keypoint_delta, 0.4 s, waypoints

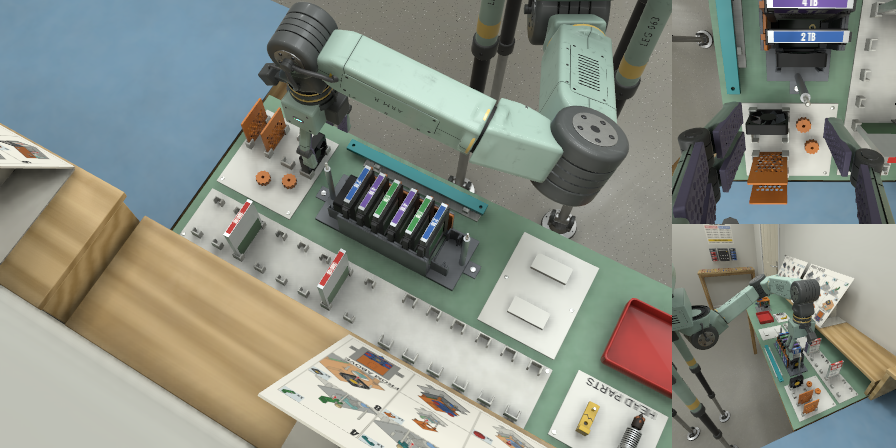R -105 984 558, 0 100 0, -52 0 -86, 66. Base. Camera 1146, -8 92 39, 100 9 0

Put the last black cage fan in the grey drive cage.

R481533539503499506497499496 B500500500
